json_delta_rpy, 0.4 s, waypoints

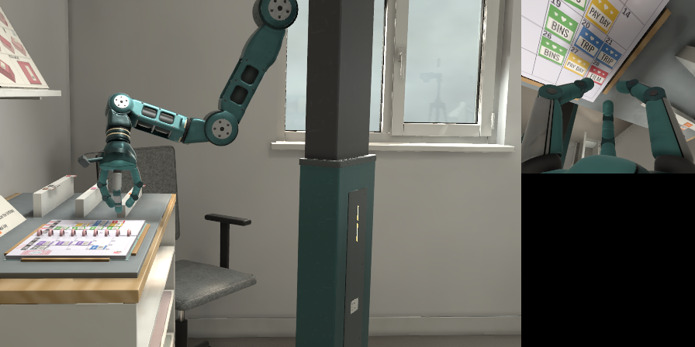R 343 311 928, 7 -10 -99, 63 -77 12, 37, tips 0 -34 153, 20 12 153, -21 12 153. Base. Camera -799 1478 1205, 52 -84 -12, -85 -53 2

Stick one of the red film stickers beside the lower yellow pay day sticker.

{"arm": {"position": {"x": 0.1, "y": 0.1, "z": -0.6}, "rotation": {"roll": 0.1, "pitch": -0.2, "yaw": -0.2}, "grip": 0.08, "thumb": {"thumb_x": 0.0, "thumb_y": 16.9, "thumb_z": -0.9}, "index": {"index_x": -10.8, "index_y": -6.0, "index_z": -2.0}, "middle": {"middle_x": 11.5, "middle_y": -6.5, "middle_z": -1.9}}}
